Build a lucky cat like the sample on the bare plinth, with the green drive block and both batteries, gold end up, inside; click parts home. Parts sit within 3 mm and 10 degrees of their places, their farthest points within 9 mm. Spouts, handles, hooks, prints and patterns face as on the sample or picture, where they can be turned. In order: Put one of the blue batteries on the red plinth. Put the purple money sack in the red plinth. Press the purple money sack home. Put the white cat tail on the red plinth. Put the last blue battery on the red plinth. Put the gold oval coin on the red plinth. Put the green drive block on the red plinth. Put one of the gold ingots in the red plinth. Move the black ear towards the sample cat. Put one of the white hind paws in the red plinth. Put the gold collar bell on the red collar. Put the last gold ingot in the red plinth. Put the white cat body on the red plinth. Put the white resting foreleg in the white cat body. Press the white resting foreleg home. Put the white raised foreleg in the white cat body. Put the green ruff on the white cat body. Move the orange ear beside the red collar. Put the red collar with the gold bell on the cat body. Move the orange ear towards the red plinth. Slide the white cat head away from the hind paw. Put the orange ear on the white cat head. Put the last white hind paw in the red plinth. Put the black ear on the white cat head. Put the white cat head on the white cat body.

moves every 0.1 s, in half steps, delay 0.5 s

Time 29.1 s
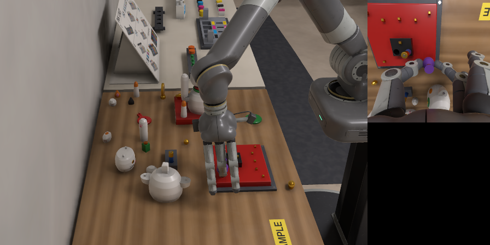C533 R527710518514599496498496400025t500474675i530600675m500523678r470599675e576592583

R502512502498500502500
R502512502
R500508502498500502500
R500506500
R500504500
R500504500
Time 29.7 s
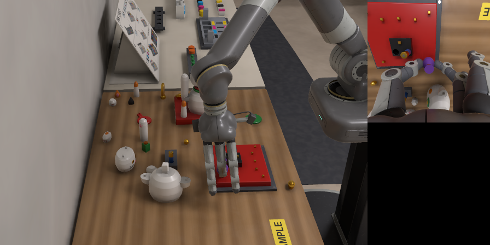C533 R527711518513599495498495400025t500474675i530600675m500523678r470599675e576592583

R500506500
hold
R500504500
hold
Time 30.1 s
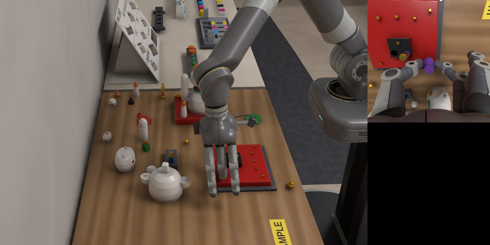C533 R527713518512599494499494400025t500474675i530600675m500523678r470599675e576592583

hold
R500504500500484500500
R500504500500468500500
R500504500500462500500
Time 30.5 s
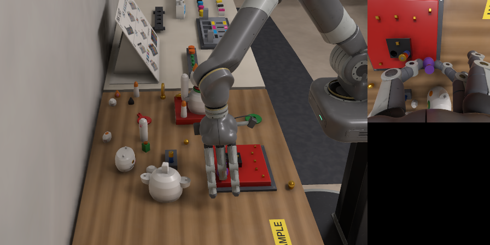C533 R527714518512599494499494400025t500475675i530600675m500523678r470599675e576592583

R500504498500462500500
R500504498502462500500
R500504498502460500500
R500504500500460500500
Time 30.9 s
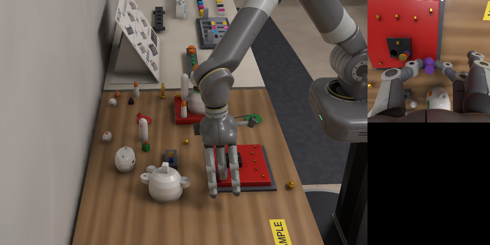C533 R527714518512599495503494400025t500475675i530600675m500523678r470599675e575593583

R500504500500462500500
R500504500500462500500
R500504498500462500500
R500504498500462500500
